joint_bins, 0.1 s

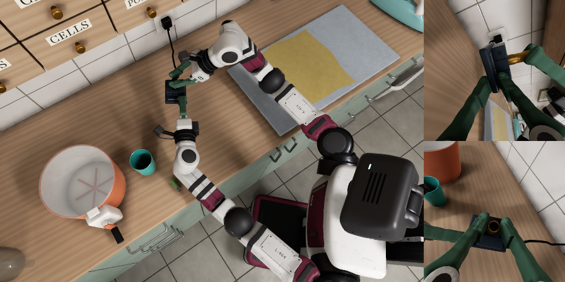R joints 67 56 73 -120 92 -5, 607 -311 208, 76 20 -62, 25 -97 -2, 17. L joints 80 -15 25 -100 41 16, 581 -273 138, 30 -95 -11, -3 -13 99, 11. Torso joints 613. Camera 391 148 960, 8 -35 -93, -98 -20 -1

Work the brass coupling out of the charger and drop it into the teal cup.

124 130 130 134 121 131 3 128 128 129 128 128 128 0 128
